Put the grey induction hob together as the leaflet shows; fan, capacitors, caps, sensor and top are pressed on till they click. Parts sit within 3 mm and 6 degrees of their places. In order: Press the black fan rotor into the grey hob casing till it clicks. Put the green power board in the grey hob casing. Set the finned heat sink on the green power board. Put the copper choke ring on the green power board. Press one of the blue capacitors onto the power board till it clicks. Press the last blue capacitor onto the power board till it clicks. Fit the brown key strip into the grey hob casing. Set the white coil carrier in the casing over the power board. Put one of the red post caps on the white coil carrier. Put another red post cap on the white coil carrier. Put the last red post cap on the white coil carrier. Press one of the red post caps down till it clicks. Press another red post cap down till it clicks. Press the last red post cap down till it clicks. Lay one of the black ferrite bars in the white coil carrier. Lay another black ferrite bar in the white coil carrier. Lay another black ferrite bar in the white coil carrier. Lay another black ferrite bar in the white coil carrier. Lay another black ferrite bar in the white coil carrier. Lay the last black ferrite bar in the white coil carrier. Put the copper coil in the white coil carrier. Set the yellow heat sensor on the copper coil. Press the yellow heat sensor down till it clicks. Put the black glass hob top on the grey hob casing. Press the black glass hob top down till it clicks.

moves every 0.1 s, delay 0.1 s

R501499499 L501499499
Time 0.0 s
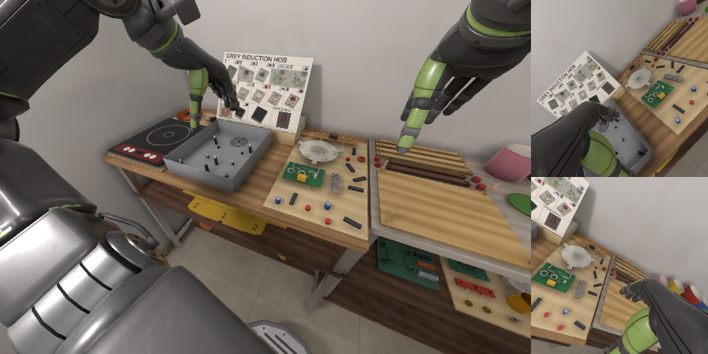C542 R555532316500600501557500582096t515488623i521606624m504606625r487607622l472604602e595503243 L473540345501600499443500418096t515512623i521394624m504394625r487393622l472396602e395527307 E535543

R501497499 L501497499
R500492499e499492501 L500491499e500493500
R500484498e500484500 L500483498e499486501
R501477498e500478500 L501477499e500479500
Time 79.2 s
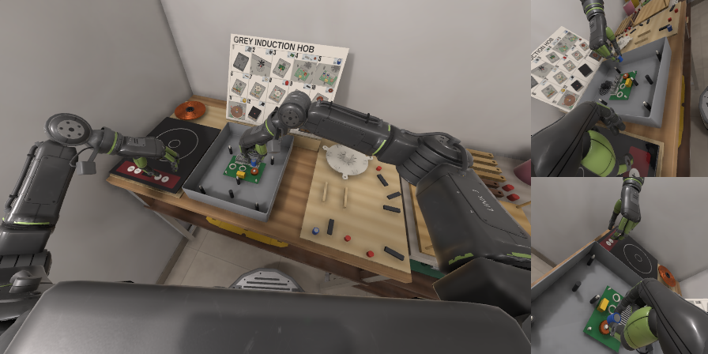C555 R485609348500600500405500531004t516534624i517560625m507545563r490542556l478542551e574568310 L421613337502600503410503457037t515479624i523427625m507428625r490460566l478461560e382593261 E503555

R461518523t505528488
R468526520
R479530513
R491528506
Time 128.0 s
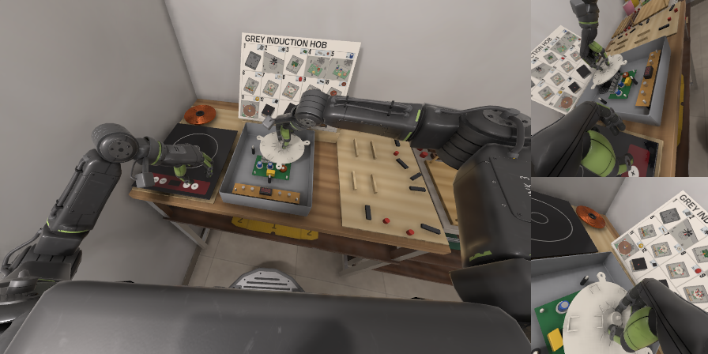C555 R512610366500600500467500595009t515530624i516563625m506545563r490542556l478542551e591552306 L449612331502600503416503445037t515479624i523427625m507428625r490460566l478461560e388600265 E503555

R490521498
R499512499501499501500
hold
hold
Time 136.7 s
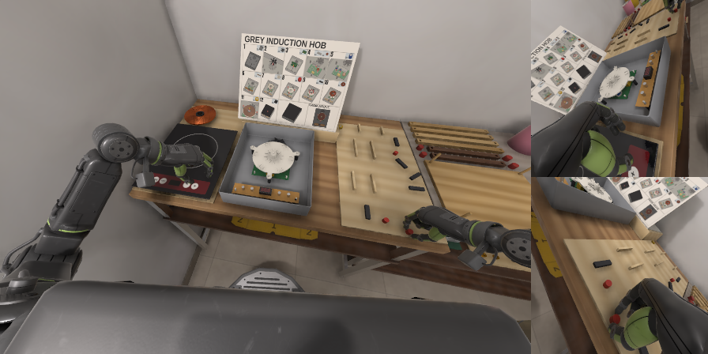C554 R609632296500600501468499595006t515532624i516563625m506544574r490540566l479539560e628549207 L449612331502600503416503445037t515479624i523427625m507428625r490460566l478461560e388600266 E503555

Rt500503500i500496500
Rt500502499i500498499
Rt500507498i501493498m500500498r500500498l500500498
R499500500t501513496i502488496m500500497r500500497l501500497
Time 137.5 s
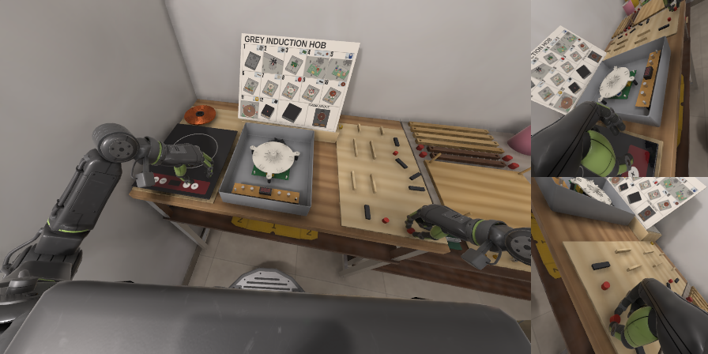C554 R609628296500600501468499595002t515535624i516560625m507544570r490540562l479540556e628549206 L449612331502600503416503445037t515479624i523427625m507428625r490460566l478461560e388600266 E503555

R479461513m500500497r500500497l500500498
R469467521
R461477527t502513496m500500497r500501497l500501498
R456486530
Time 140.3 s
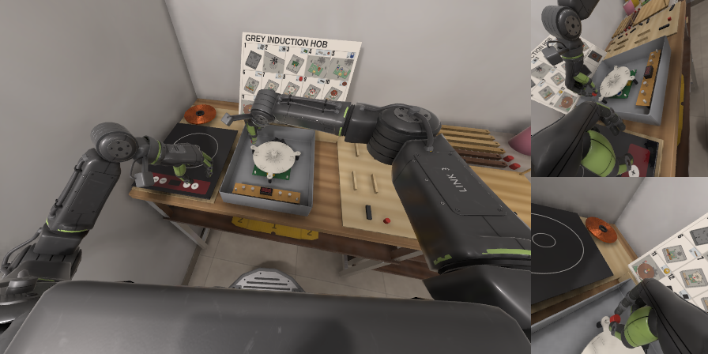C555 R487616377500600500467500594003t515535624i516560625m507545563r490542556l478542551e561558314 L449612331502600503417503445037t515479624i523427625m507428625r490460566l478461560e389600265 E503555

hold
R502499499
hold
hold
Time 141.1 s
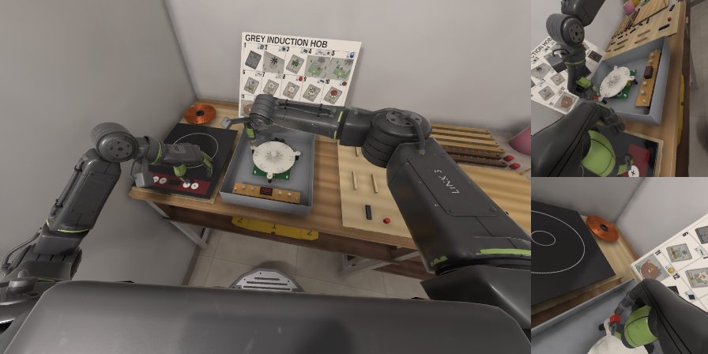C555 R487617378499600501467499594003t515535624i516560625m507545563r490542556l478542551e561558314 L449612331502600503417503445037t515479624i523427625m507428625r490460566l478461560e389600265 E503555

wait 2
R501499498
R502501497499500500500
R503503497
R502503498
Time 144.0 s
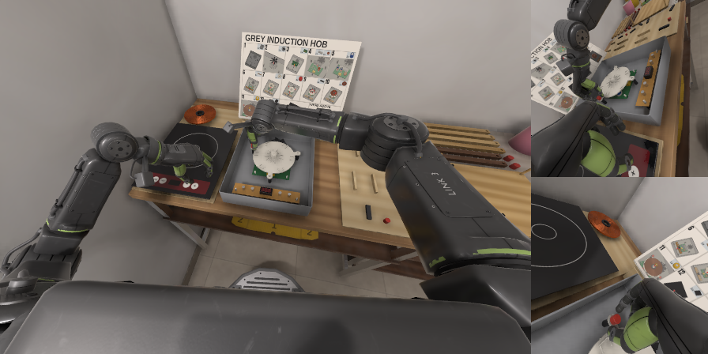C555 R487621377499600500467500594013t515527624i515567625m507544566r490541559l478540553e561561314 L449612331502600503416503445037t515479624i523427625m507428625r490460566l478461560e389600265 E503555

Rm500500504l500499505
R501498499m500500502r500500502
R501491499m500500502r500500502
R502481498r500500502
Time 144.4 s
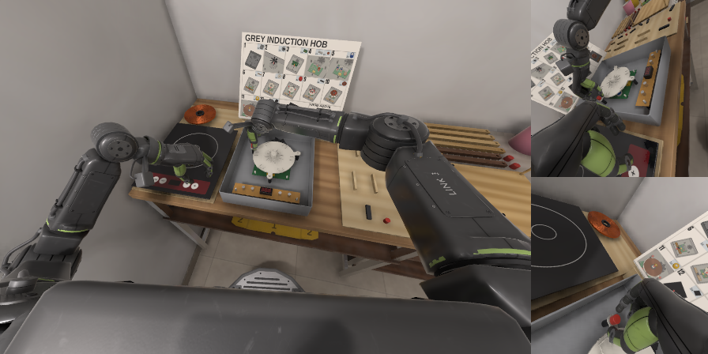C555 R487621377499600500467500594013t515527624i515567625m507543571r490540564l478539559e561560314 L449612331502600503416503445037t515479624i523427625m507428625r490460566l478461560e389600265 E503555

R512473492500499500500r500500502
R525471483500498500500m500501502
R537477476500498500500
R542484471500498500500e549487488
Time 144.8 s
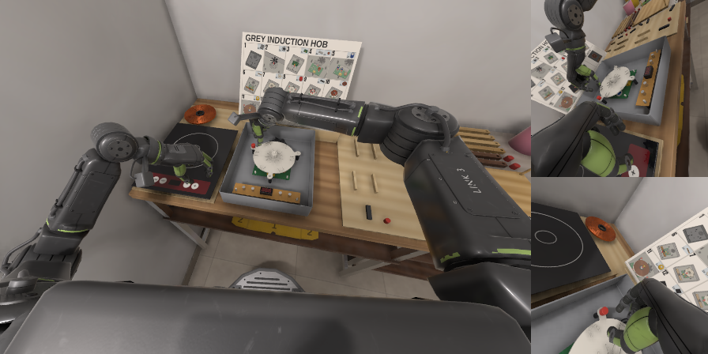C555 R494610373499600500465500594013t515527624i515567625m506543573r490540566l478539559e569556313 L449612331502600503417503445037t515479624i523427625m507428625r490460566l478461560e389600265 E503555

R545491469500498500500
R545495469499497500500
R545497469499497500500
R545498469499497500500
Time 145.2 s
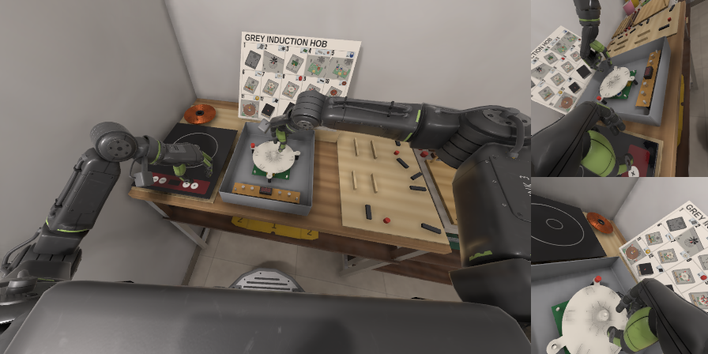C555 R515607359499600500461499592013t515527624i515567625m507543574r490540566l478539559e595552304 L449612331502600503416503445037t515479624i523427625m507428625r490460566l478461560e388600265 E503555

R545499469499497500500e544497469
R546500469500497500500e542496465
R545499470500497500500
R545499469499496500500
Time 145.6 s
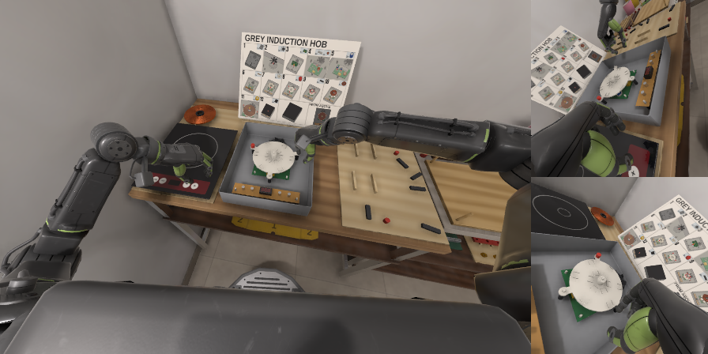C555 R534607346499600501457499590013t515527624i515567625m507543574r490540566l478539559e614551289 L449612331502600503416503445037t515479624i523427625m507428625r490460566l478461560e388600265 E503555

R545499469499496499500
R544499469500497499500
R544499470500497500500
R544499470499497500500
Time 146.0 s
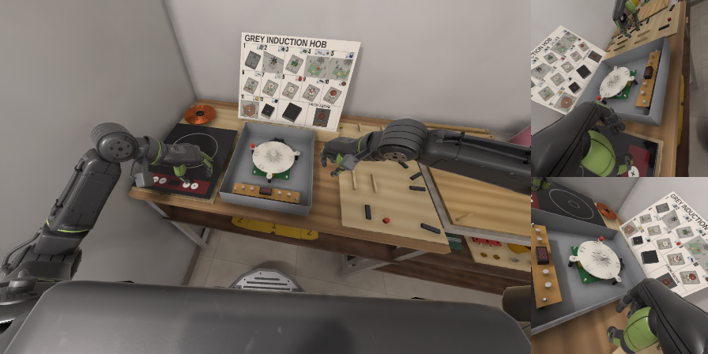C555 R553607333500600501453499588013t515527624i515567625m507543574r490540566l478539559e627551267 L449612331502600503416503445037t515479624i523427625m507428625r490460566l478461560e388600265 E503555

R544499469499497500500
R544499469500497500500
R544500470500497500500
R544503470499497499500
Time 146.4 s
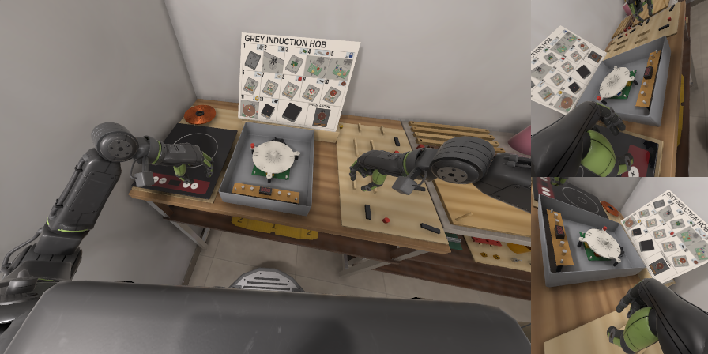C555 R570607322499600501449499586013t515527624i515567625m507543574r490540566l478539559e633551247 L449612331502600503416503445037t515479624i523427625m507428625r490460566l478461560e388600266 E503555

R543508470499497499500
R542513471500497500500e496500451
R537522474500497500500e494502461 Le500502500
R529532479e494501476
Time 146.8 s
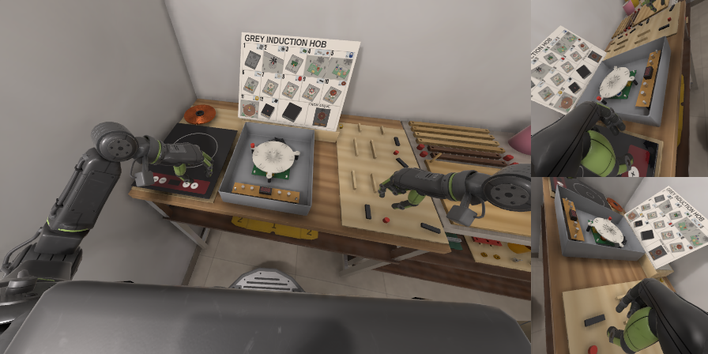C554 R590613308499600500446499584013t515527624i515567625m507543574r490540566l478539559e632550220 L449611331502600503417503445037t515479624i523427625m507428625r490460566l478461560e388600266 E503555

R518533487500498499500e497499491
R508529494e500499503
R502518498e501500506
R500507499e501500504
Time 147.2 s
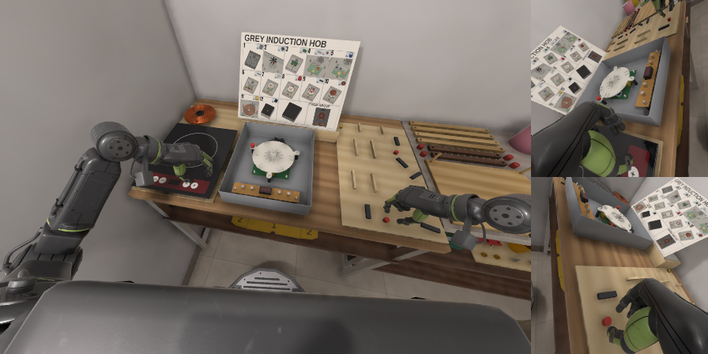C554 R595625305500600500444500583013t515527624i515567625m507543574r490540566l478539559e632550218 L449611331502600503416503445037t515479624i523427625m507428625r490460566l478461560e388600266 E503555

Re500500502
hold
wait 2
R498499500
R498499501
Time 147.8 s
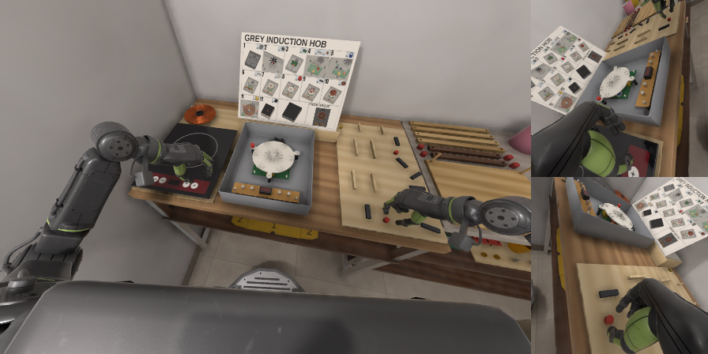C554 R595625305500600500444500583013t515527624i515567625m507543574r490540566l478539559e632550219 L449612331502600503416503445037t515479624i523427625m507428625r490460566l478461560e388600266 E503555

R498499500
R499499500
hold
hold
R499501500t500499500i500501500
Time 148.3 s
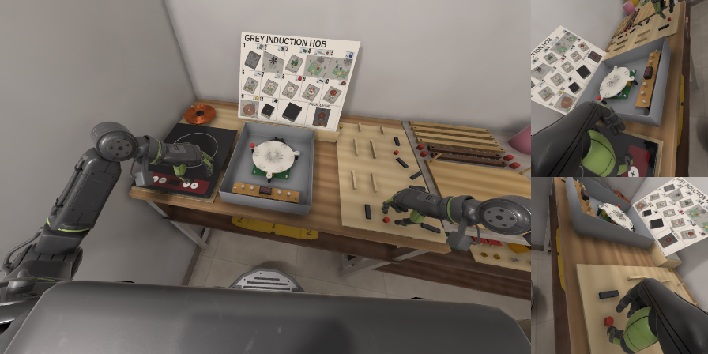C554 R595625305500600500444500583013t515527624i515567625m507543574r490540566l478539559e632550220 L449612331502600503416503445037t515479624i523427625m507428625r490460566l478461560e388600266 E503555

R499504500
R500508500
R500511499
R500510499
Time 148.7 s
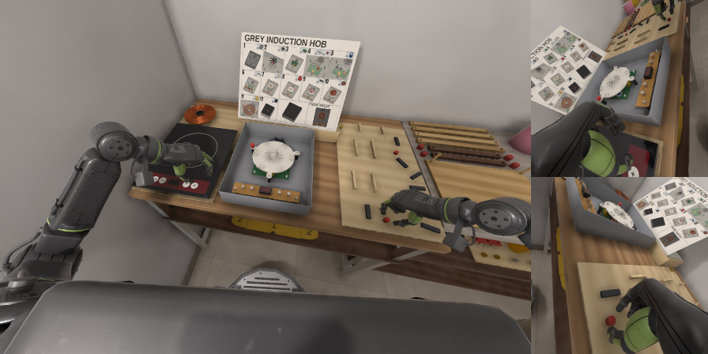C554 R595629305500600500444500583015t515526624i515568625m507543574r490540566l478539559e632550221 L449612331502600503416503445037t515479624i523427625m507428625r490460566l478461560e388600266 E503555

R499506500
R499503500
R499501499
hold
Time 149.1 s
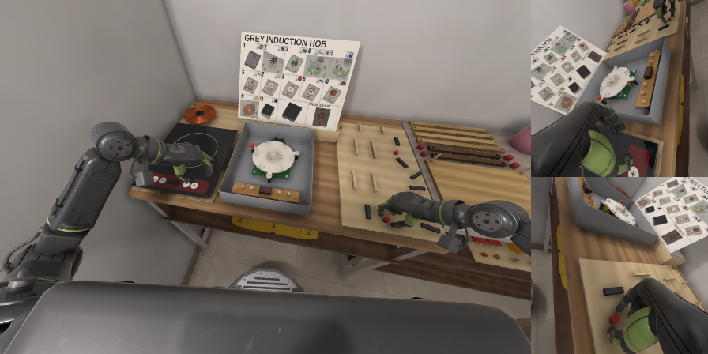C555 R595631305500600500444500583015t515526624i515568625m506543574r490540566l478539559e632550222 L449612331502600503416503445037t515479624i523427625m507428625r490460566l478461560e388600266 E503555

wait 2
Rt500505500i500496500
hold
Ri500496500
Rt500504500i500496500
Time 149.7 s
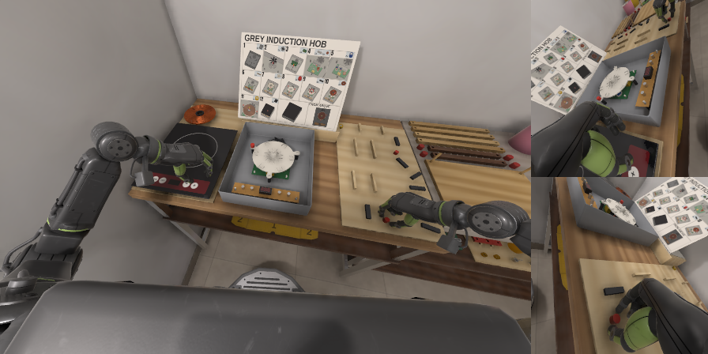C554 R595631305500600500444500583008t515530624i515564625m507543574r490540566l478539559e632550222 L449612331502600503416503445037t515479624i523427625m507428625r490460566l478461560e388600266 E503555

Rt500503500i500496500
Rt500504500i500496500
Rt500504500i500495500
Rt500501500i500498500
Rt500506498i501493498m500500499r500500499l501500499
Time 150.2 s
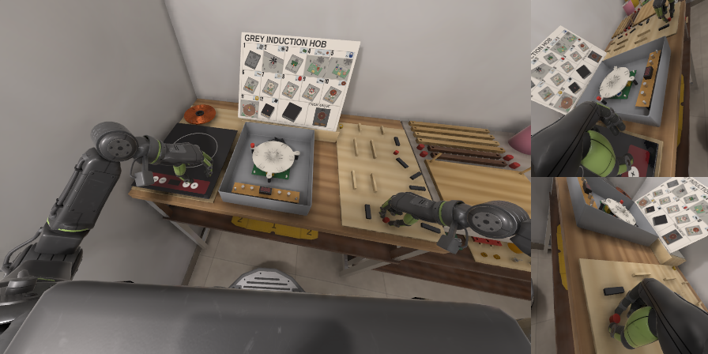C554 R595631305500600500444500583004t515533625i515561626m506543574r490540566l478539559e632550222 L449612331502600503416503445037t515479624i523427625m507428625r490460566l478461560e388600266 E503555

Rt501512496i502488496m500500497r500500497l501500497
R500493500t501514495i502487495
R500482500t501515495i502486495m500500497r500500497
R496469503m500500497r500500497l501501498
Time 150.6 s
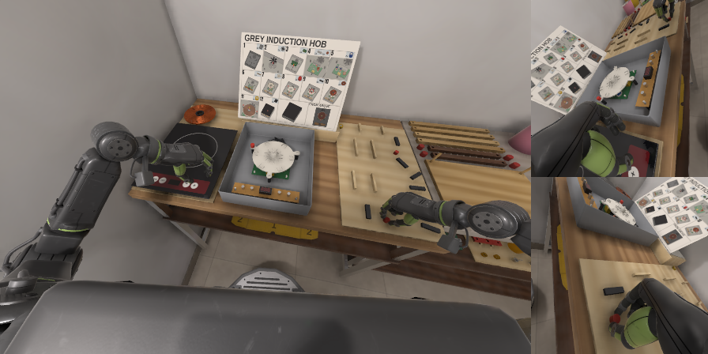C555 R595630305500600500444500583003t515534624i516560625m507544572r490540564l479539557e632550222 L449612331502600503416503445037t515479624i523427625m507428625r490460566l478461560e388600266 E503555

R491459507500500501500m500500497l501501498
R484458515t502514496m500500497r500500497l501501498
R476464524m500500497r500500497l500500498
R469473531
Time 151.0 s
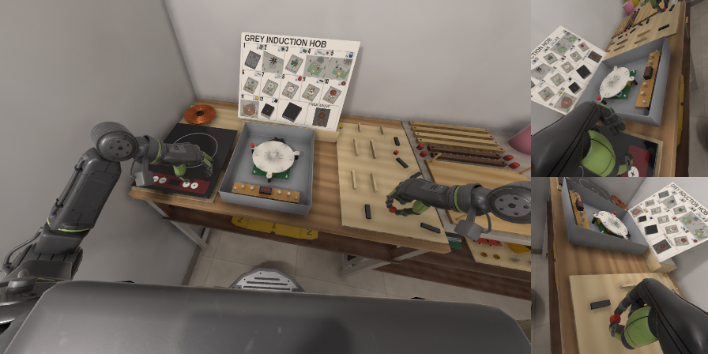C554 R591615309499600501444499583002t515534624i516559625m507544569r490540561l479540555e632550221 L449611331502600503416503445037t515479624i523427625m507428625r490460566l478461560e388600266 E503555

R465481535m500500497r500501497l500500498
R464488537
R462493537m500500497l500501498e496497557 Le500500499
R462496537
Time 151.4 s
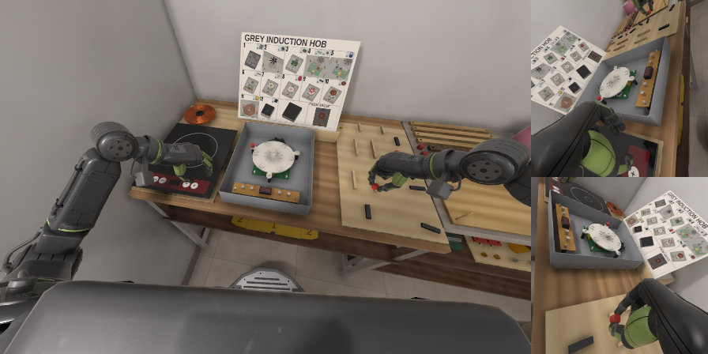C555 R577606323499600500444500583002t515534624i516559625m507544565r490541557l479540552e634551241 L449612331502600503416503445037t515479624i523427625m507428625r490460566l478461560e388600266 E503555

R463497537m500501498r499501499l500501499
R462500536
R462500536
R463500535r500502499l500501500
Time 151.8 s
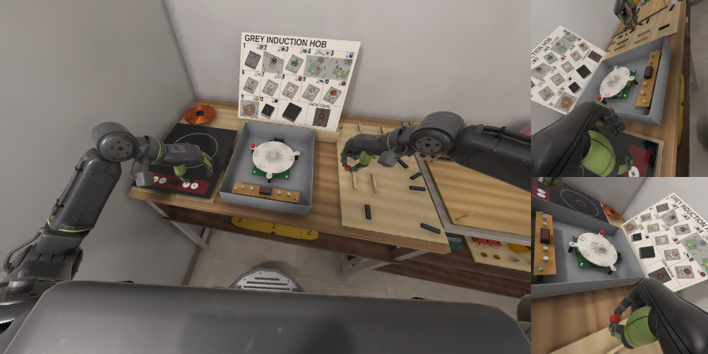C555 R559606341499600500444500583003t515534624i516559625m507545563r490542556l478541551e626550271 L449612331502600503416503445037t515479624i523427625m507428625r490460566l478461560e388600266 E503555

R463500535
R463501536e470500544
R463504536501499500500e466500542
R464509535e465503537
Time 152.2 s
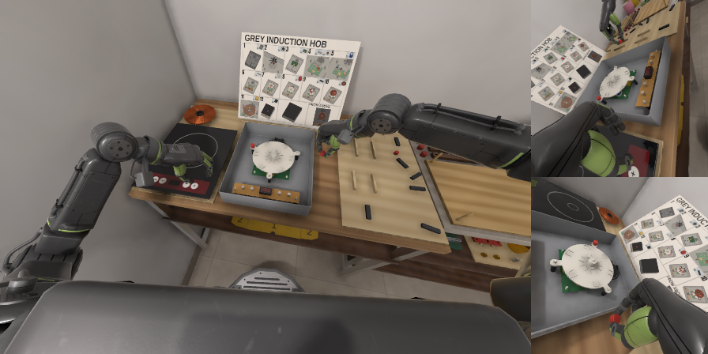C555 R545606355499600499444500583003t515534624i516559625m507545563r490543556l478542551e616550285 L449612331502600503416503445037t515479624i523427625m507428625r490460566l478461560e388600265 E503555

R467516532
R476520523
R487522512
R497518504
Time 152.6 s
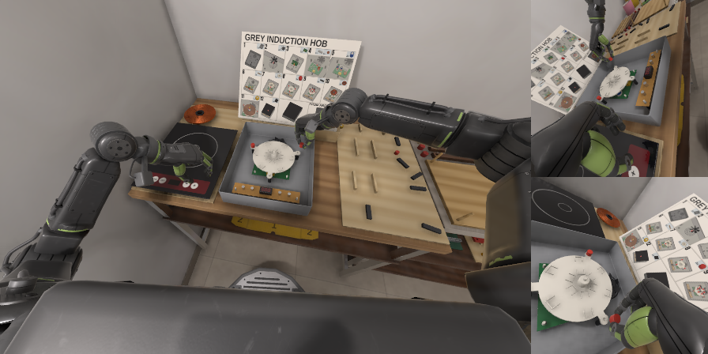C555 R531613369500600500443500582003t515534624i516559625m507545563r490543556l478542551e601554300 L449611331502600503417503445037t515479624i523427625m507428625r490460566l478461560e389600265 E503555

R501508500
R501501498
hold
hold
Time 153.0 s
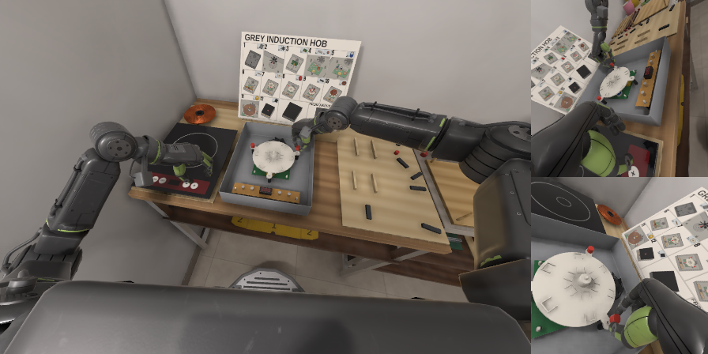C555 R530617370500600500443500582003t515534624i516559625m507545563r490543556l478542551e600555300 L449611331502600503416503445037t515479624i523427625m507428625r490460566l478461560e388600265 E503555

hold
R501499499
R502499499t503514495
hold
hold
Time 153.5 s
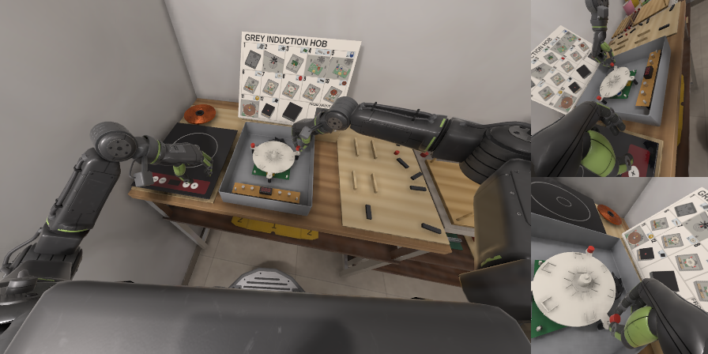C555 R531617370500600500443500582003t515534624i516560625m507545563r490543556l478542551e601555300 L449611331502600503416503445037t515479624i523427625m507428625r490460566l478461560e388600265 E503555

hold
R501500498
R502501498499500500500
R503502498498500501500
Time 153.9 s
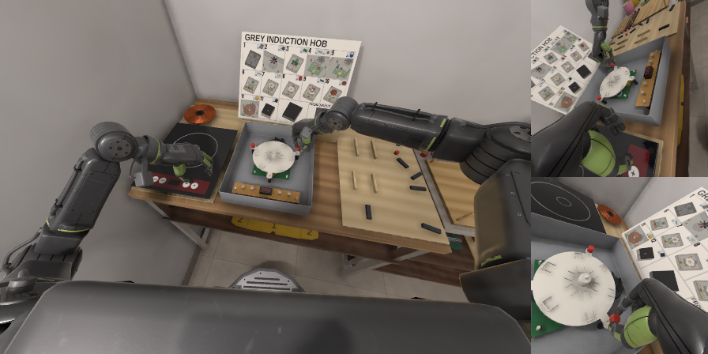C555 R531617370500600500443500582003t516534624i516560625m507545563r490543556l478542551e601555300 L449611331502600503416503445037t515479624i523427625m507428625r490460566l478461560e388600265 E503555

R502502499
R501503499500500500500
R500503499
R500503499
